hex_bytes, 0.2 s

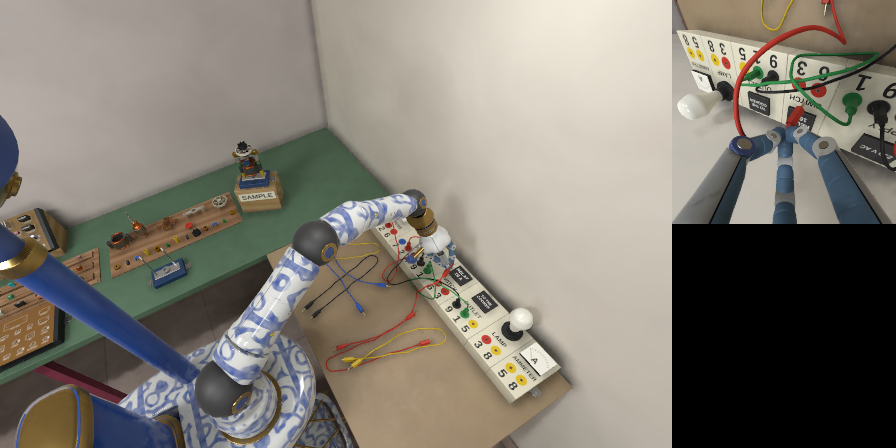R 249 886 560, 45 86 -23, -5 28 96, 0, tips 0 -5 147, 6 5 149, -6 5 148. Base. Camera 1052, -8 76 64, 99 10 0

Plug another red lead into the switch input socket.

8B883F877800800800FE2800800800800800800800800800800800800
